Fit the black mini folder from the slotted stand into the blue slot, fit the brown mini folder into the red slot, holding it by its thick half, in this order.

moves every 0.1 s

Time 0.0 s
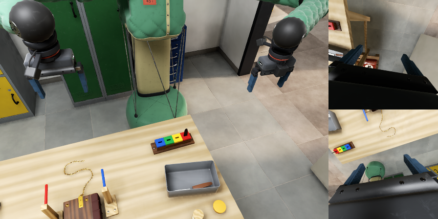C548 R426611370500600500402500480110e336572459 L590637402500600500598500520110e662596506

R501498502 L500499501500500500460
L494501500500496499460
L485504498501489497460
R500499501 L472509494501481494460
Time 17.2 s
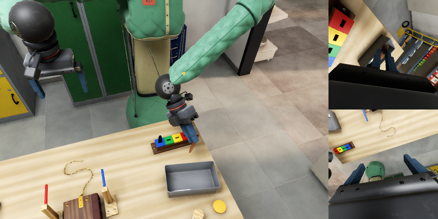C548 R426611370500600500402500480110e336572459 L525666365543572446549431447014e591560456

L498498516508531477500e502505499
L496497516508530476500e505508499
L497498517508530475500e506510499
L497497516507529474500e501505499
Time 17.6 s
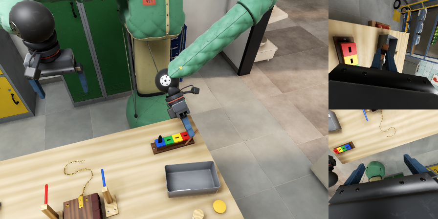C548 R426611370500600500402500480110e336572459 L524666371541564435496430429014e594560458

L497497516507528473500e501504499
L497497517507527472500e502508498
L498497517506526471500e506513498
L498498516506525470500e500510497
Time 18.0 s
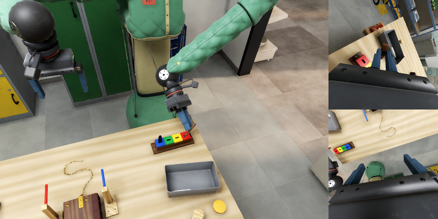C548 R426611370500600500402500480110e336572459 L522665378538555425442450435014e597561458

L497498515505524470500e499508497
L497499515505522470500e502511497
L497502515505519472500e506521496
L498508512504516476500e505524495
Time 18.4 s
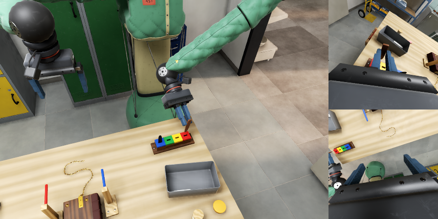C548 R426611370500600500402500480110e336572459 L521666384534545418411486456014e599564458

L499513510502512482500e503526494
L500513506501507489500e502526494
L500510503e502525495
L500505502e502517497
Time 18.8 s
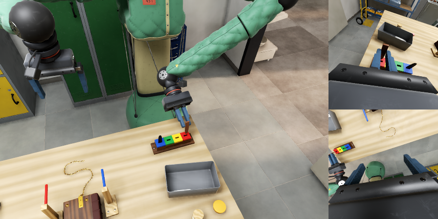C548 R426611370500600500402500480110e336572459 L520671385533542416407500463014e601572457

hold
hold
hold
hold
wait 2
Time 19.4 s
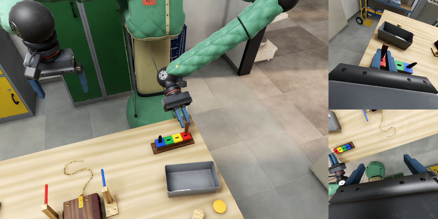C548 R426611370500600500402500480110e336572459 L520671385533542416407499463014e602573457

L501500500500502500500
L500502499500504500500
L500502499500505501500
L500501500
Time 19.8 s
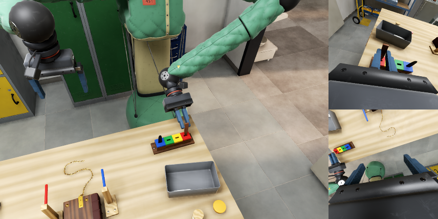C548 R426611370500600500402500480110e336572459 L520673385528543414405499468014e603573457

L501501501
L501501502
L501502501
L501502501
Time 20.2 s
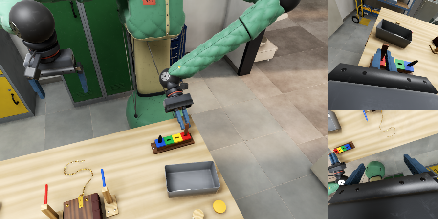C548 R426611370500600500402500480110e336572459 L520674385528543414405499468014e603574458

L500502501
L500503502
L501502502
L501501501
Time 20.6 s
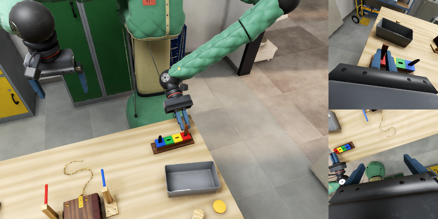C548 R426611370500600500402500480110e336572459 L520675385528543414405499468014e603575457

L501499501
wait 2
L500502502501500500500
L500506502
L500509502e497515496
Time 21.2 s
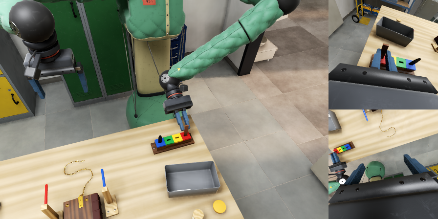C548 R426611370500600500402500480110e336572459 L520677385528543414405499468014e603576457

L501510501e501521497
L501508501e504524498
L501506501e505523499
L501503501e502516499
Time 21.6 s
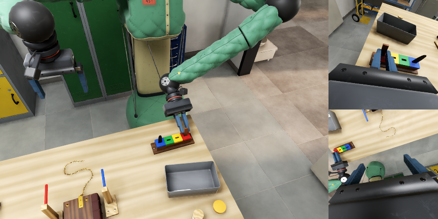C548 R426611370500600500402500480110e336572459 L520681385528544414405499468014e605583457

L501502501500500500512
hold
hold
hold
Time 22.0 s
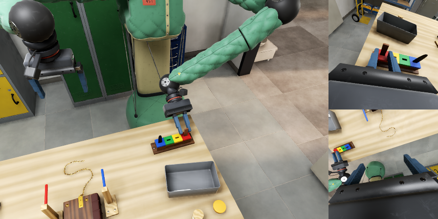C548 R426611370500600500402500480110e336572459 L520682385528543414405499468026e605585457

hold
hold
L500487504
L498474506500500500540
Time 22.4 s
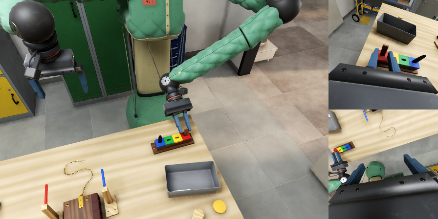C548 R426611370500600500402500480110e336572459 L520679386528544415405499468026e606584457

L497461511500500500540
L496456515500500500540
R501498502 L496459515500500500532e501477505
L496467514
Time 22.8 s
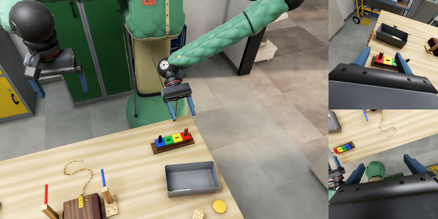C548 R426611370500600500402500480110e336572459 L518663391528544415405499469070e608574460

L497476510
L499485507
hold
L500496502
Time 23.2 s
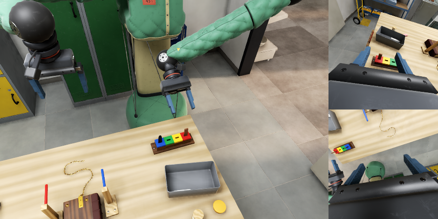C548 R426611370500600500402500480110e336572459 L517658393528544415405499469070e609569461

hold
hold
hold
hold
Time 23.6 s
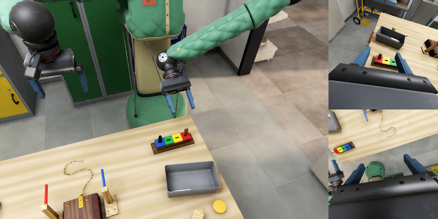C548 R426611370500600500402500480110e336572459 L517657393528544415405499468070e609569461

L501499501
hold
hold
hold
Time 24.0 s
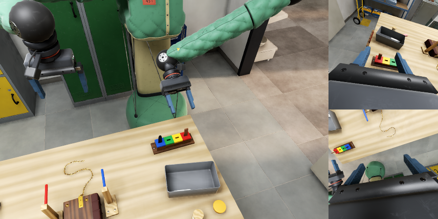C548 R426611370500600500402500480110e336572459 L517657393528544415405499468070e609569461

done
